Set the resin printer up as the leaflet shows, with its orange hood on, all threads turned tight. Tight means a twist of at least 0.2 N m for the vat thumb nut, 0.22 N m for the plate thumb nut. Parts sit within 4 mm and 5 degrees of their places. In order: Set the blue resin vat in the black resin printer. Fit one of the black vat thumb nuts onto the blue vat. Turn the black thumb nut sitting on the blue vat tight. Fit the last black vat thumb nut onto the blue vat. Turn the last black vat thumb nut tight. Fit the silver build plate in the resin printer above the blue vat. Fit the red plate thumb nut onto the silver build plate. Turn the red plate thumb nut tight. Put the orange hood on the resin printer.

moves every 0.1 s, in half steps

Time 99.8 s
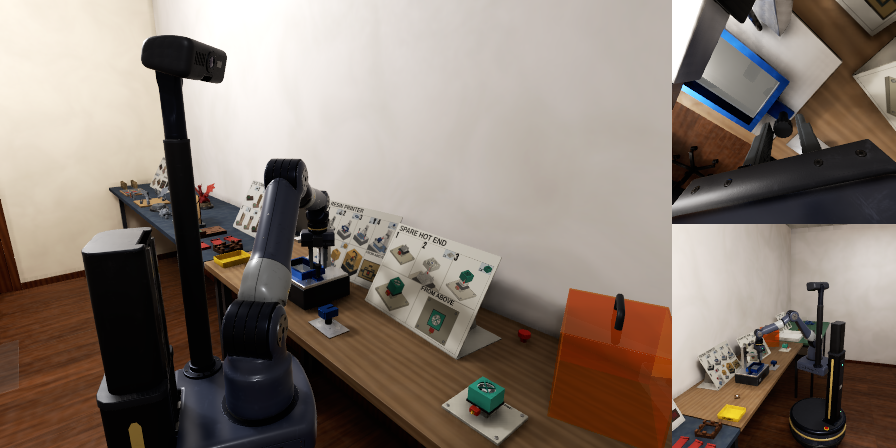C516 R483631572500600499600500505034e471541494

R498498498500492500500
R498498498502450500500
R500498498502406500500
R500498496500388500500
R500500498500384500500
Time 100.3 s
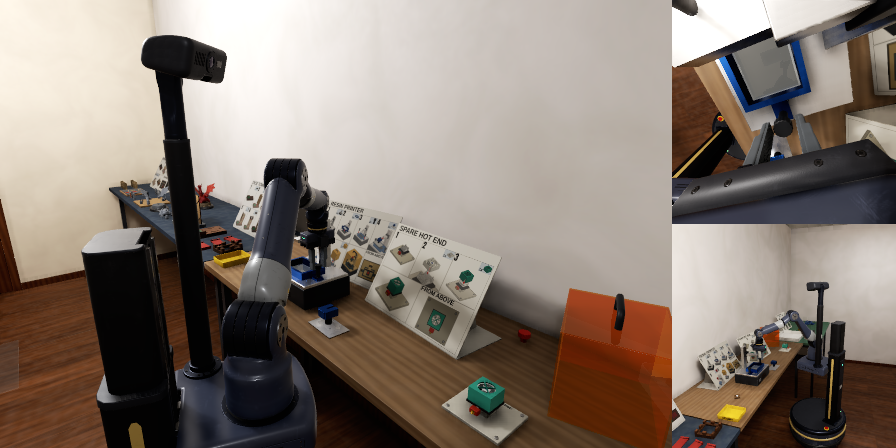C516 R483631572500600499573501569034e470541494

R500500498500382500500
R500498498502384500500
R500498498502382502500
R500498498500384500500
R500498498500384500500
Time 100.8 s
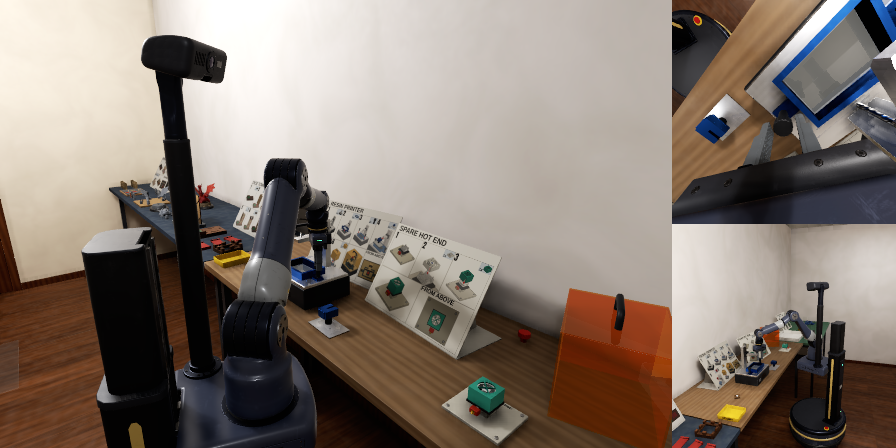C516 R483631572500600499482501598034e470541494

R498498498500382500500
R500500498500382500500
R500500498500384500500
R500498498500384502500
R500498498500384502500
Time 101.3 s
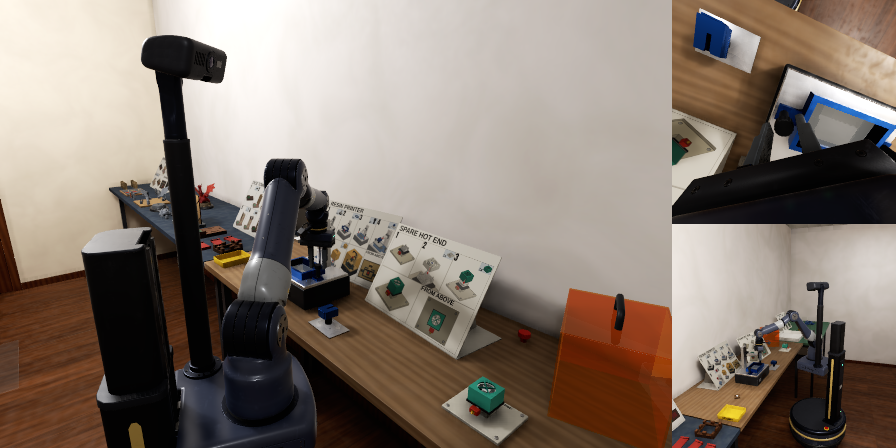C516 R483631572500600499401500514034e470541494

R500498498502384500500
R500498498502384500500
R500498496500384500500
R500500498500384500500
R500498498500384500500
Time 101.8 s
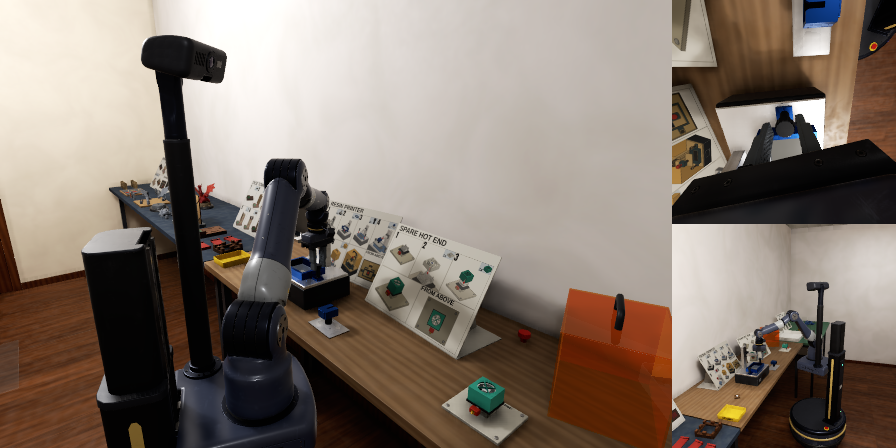C516 R483631572500600499444499417034e470541494

R500498498502384500500
R500498498502382500500
R500498498500390500466
R498498498500432500500
R500500498500476500500
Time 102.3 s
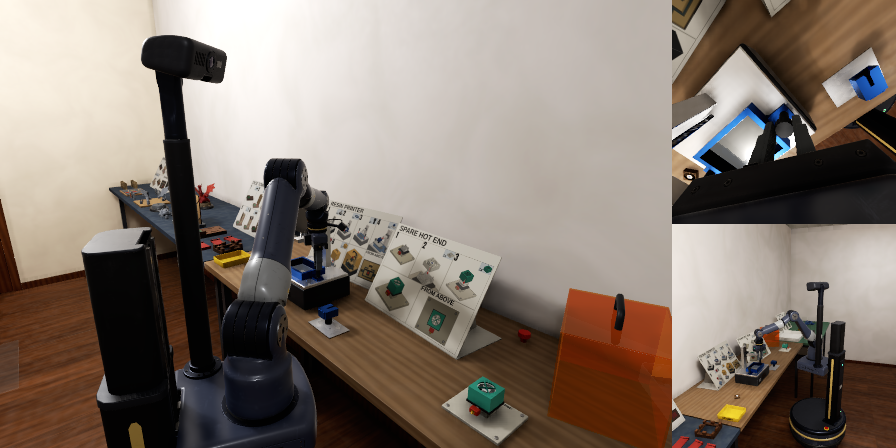C516 R483631572500600499526499403025e470541494

hold
R500500498500510500500
R500500498500550500500
R500500498500594500500
R500500498500614500500
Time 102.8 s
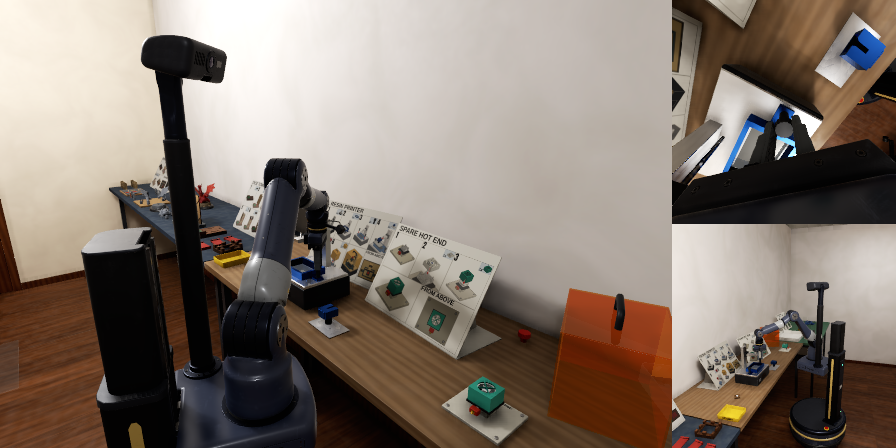C516 R483631572500600499479499402024e470541494

R500500500500616500500
R500500500500618500500
R500500500500618500500
R500500500498620500500
R500500500498618500500
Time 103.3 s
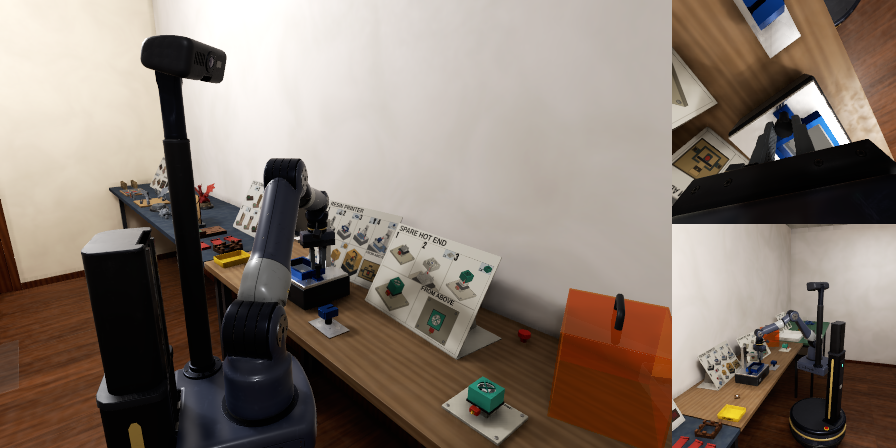C516 R483631571500600499403500477024e470541494

R500500500500618500500
R502500500500618500500
R502500502500616498500
R502500500500618498500
R502500500500618498500
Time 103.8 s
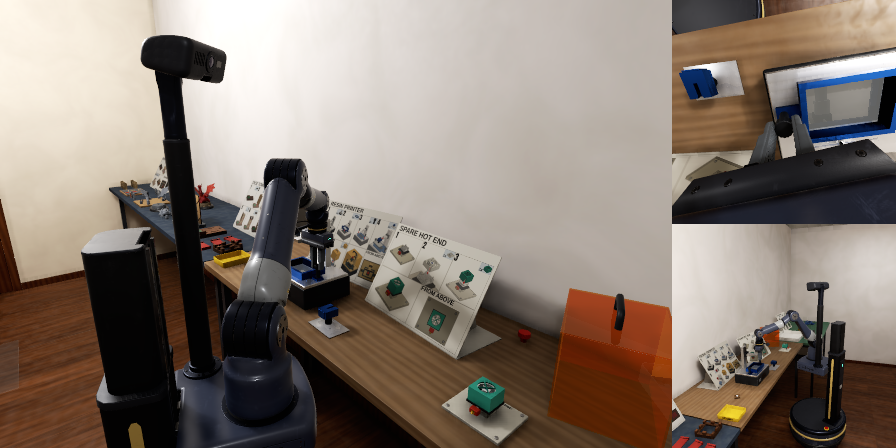C516 R483631571499600499437500578024e470541494

R502500500500618498500
R504500500498616498500
R504500500498618498500
R504500500498618498500
R504500498498616498500
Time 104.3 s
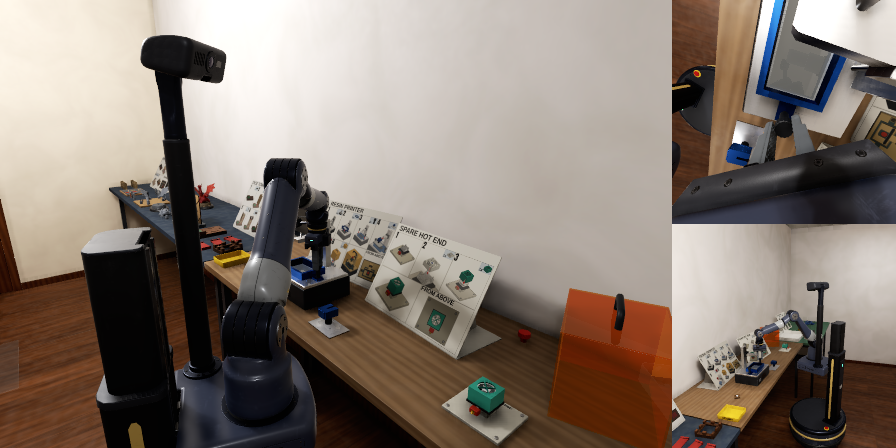C516 R483631572499600500542501591024e470540494

R504500498498618498500
R502500498498618498500
R502500498498618500500
R502500498498606500500
R502500498500566500500
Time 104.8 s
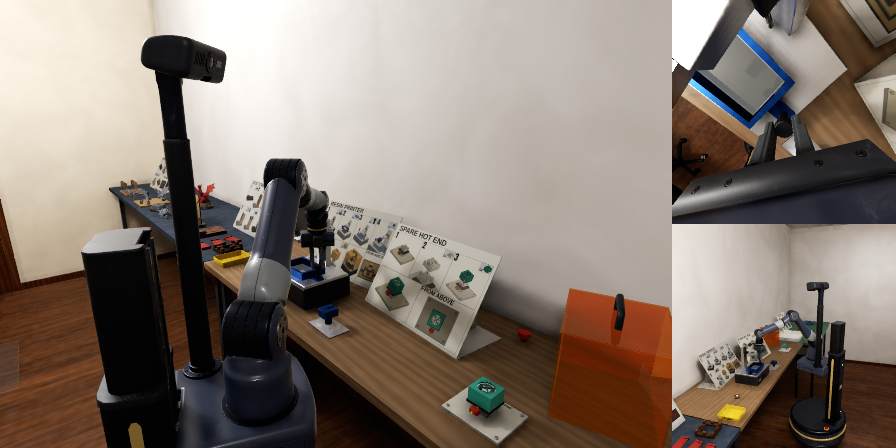C516 R483632572500600499600500509024e470541494

R502500498500524500500
hold
hold
R502500498500500500510
hold
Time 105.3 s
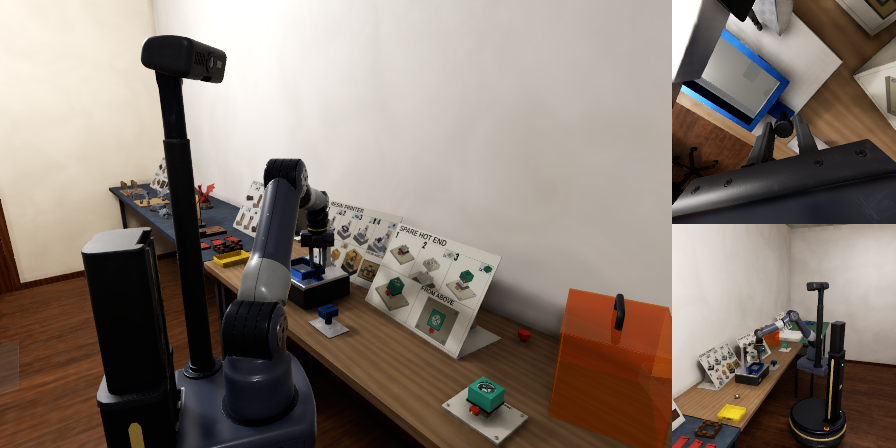C516 R483632572500600499600500504034e470541494

R500498498
hold
R500498498500492500500
R500498498500450500500
R500498498500406500500
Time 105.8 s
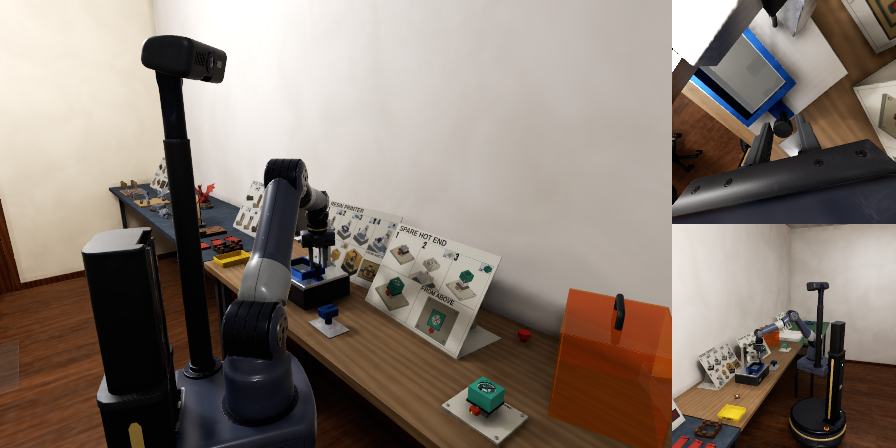C516 R483632572500600499595500530034e470541494

R498498498500388500500
R498500498502382500500
R500500498502380502500
R500498496500382502500
R500498498500382500500
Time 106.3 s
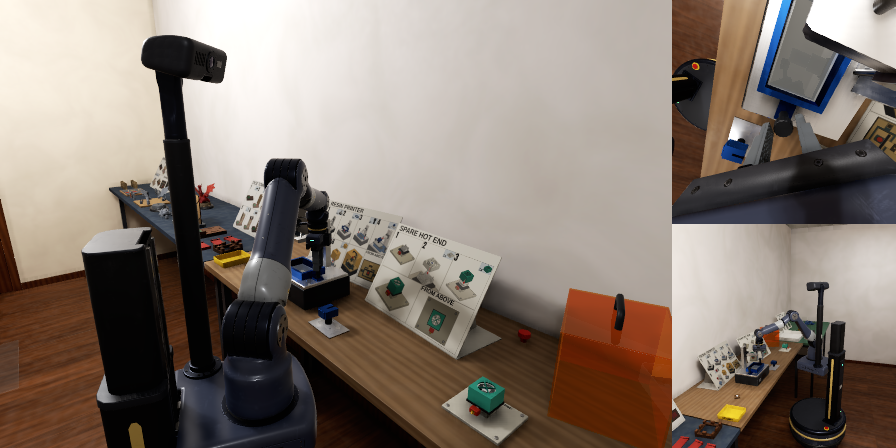C516 R483632572500600499525501597034e470541494

R500498498500384500500
R500498498500382500500
R500498498502384500500
R500498498502382500500
R500498498500384500500
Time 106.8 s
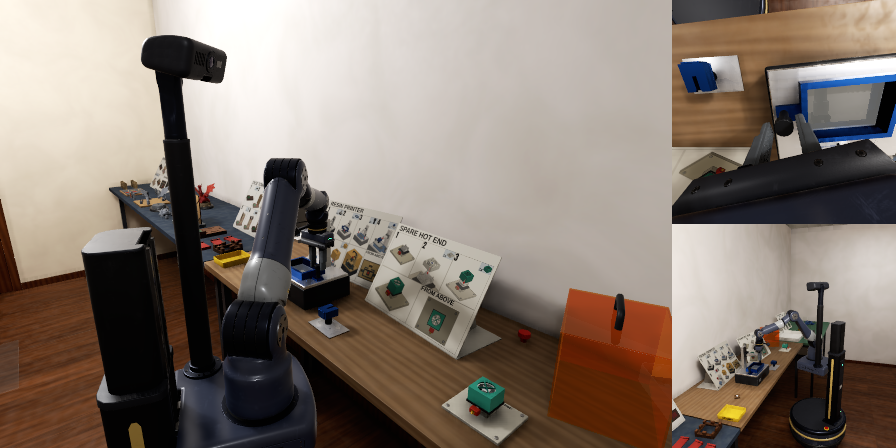C516 R483631572500600500418500557034e470540494

R500500498500382500500
R500500498500382500500
R500498498500382500500
R500498498500382500500
R500498498500384500500
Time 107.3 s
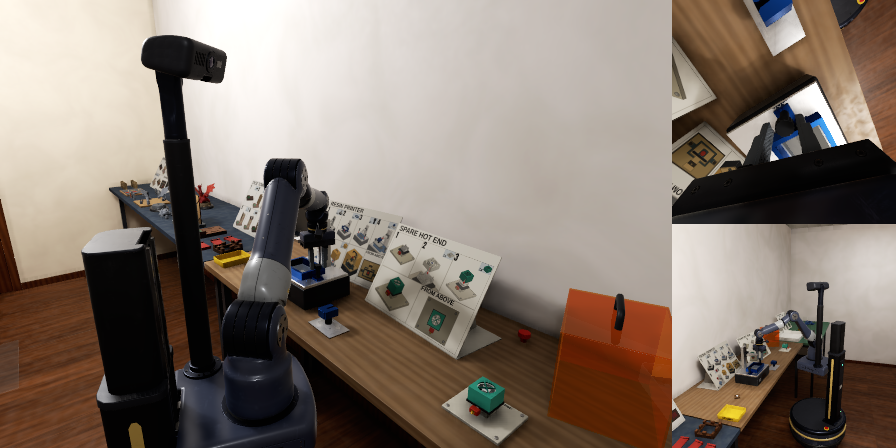C516 R483632572500600499413500450034e470541494

R500498498500382500500
R500500498500382502500
R500500498500382502500
R500498498502382500500
R500498498502392500466
